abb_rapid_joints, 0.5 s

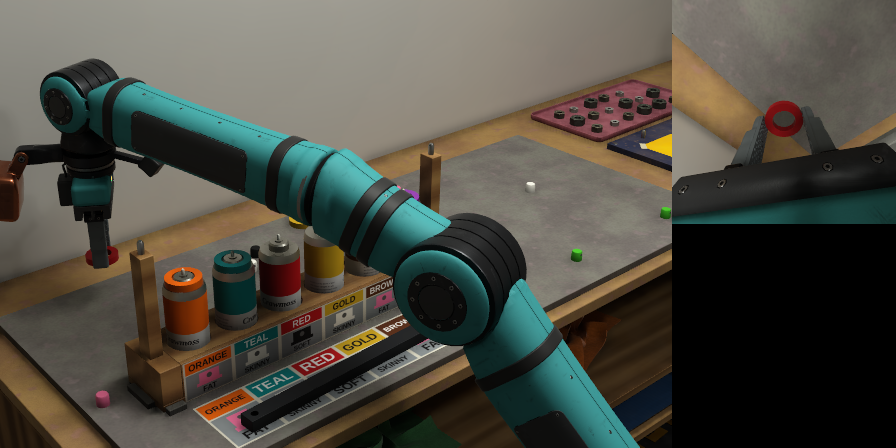R joints -2 36 46 0 97 -40, 987 38 84, 0 0 -100, -67 74 0, 44. Base. Camera 29 897 738, 49 -75 -44, -84 -55 -1
MoveAbsJ [-2.3,35.8,46.5,0.1,97.3,-39.9], vmax, fine, tool0;
g_MoveTo 43.6;
Set_base [0.0,0.0,0.0];

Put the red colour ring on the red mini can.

MoveAbsJ [-1.9,33.2,37.9,0.0,108.6,-40.3], vmax, fine, tool0;
g_MoveTo 34.0;
